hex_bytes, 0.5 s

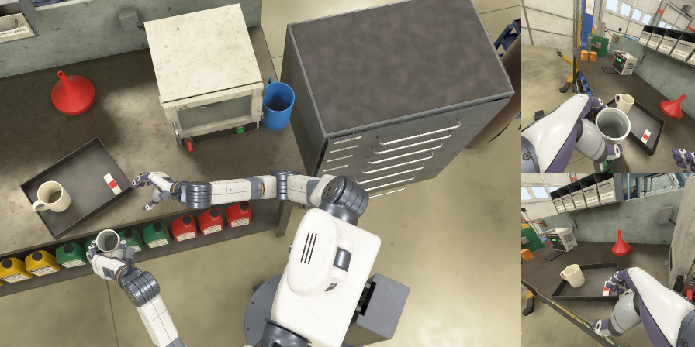R -316 1619 512, -67 68 -30, -43 -3 90, 64, tips 15 8 125, 21 86 126, 4 86 125, -13 88 122, -27 84 111. L -383 1556 353, -9 64 76, 99 0 12, 51, tips 15 -12 124, 22 -78 126, 4 -78 126, -12 -72 122, -28 -73 109. Base. Camera 1794, 3 94 34, 100 -3 0

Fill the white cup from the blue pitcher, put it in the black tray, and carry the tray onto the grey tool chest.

958AAECA99BD53F585A0680189C80880C77B80180172D80180073C8017FF76C7FE8008008008008008009F6800800800800800800800800800800800800800800800800800800
